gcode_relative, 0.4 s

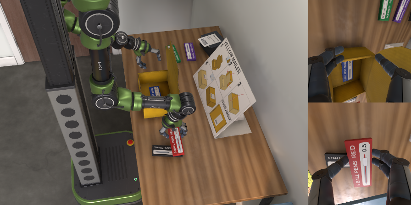R 343 -230 80, 14 1 -99, 99 -3 14, 49, tips 0 -32 145, 12 34 147, -12 34 147. L 307 212 125, 42 0 -91, 91 0 42, 71, tips 0 45 145, 12 -43 146, -12 -43 147. Base. Camera 101 -1085 1445, 10 61 -79, 99 -16 0

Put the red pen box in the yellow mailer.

T1 G91 G1 X-48.2 Y32.7 Z12.7 A-1.8 B3.1 C38.8 S34.0
T2 G91 G1 X0.0 Y0.0 Z0.0 A0.0 B0.0 C0.0 S71.2
